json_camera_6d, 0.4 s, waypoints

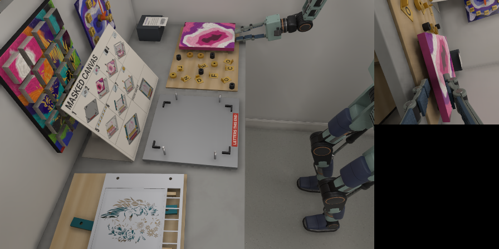R 249 -424 1277, -94 10 32, -31 -61 -72, 32. Base. Camera 799, -6 -62 -78
{"arm": {"position": [0.249, -0.424, 1.277], "rotation": [-0.125, 0.783, -0.609, -0.315, -0.613, -0.724], "gripper": 0.032}, "base": [0.000, 0.000, 0.000]}

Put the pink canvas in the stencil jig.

{"arm": {"position": [0.227, -0.424, 1.283], "rotation": [-0.132, 0.782, -0.610, -0.313, -0.616, -0.723], "gripper": 0.032}, "base": [0.000, 0.000, 0.000]}
